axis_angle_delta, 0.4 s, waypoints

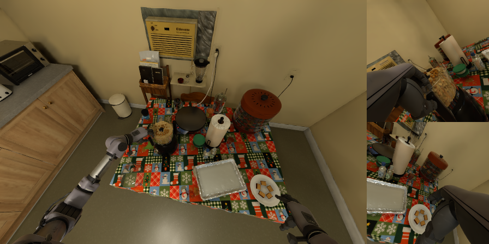R 360 -386 326, 0 0 -100, 100 0 0, 96, tips 15 -12 123, 26 105 124, 5 106 125, -16 106 122, -40 102 103. L 511 364 265, 35 -19 -92, -81 42 -40, 28, tips 16 -25 124, 22 -67 126, 5 -68 125, -12 -43 56, -28 -40 51. Base. Head 20 55. Camera 228 25 995, 54 20 -82, 34 -94 0

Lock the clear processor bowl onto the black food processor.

right position: 0.0 0.1 0.0
left position: 0.2 0.0 0.4; rotation: -0.43 -0.90 -0.04 0.9; gripper: 1.3; thumb: 0.8 -5.8 -3.6; index: -0.3 3.4 -1.7; middle: 0.0 2.8 -1.7; ring: 0.0 0.0 0.0; little: 0.0 0.0 0.0
base: 0.0 0.0 0.0
head: -0.1 0.0
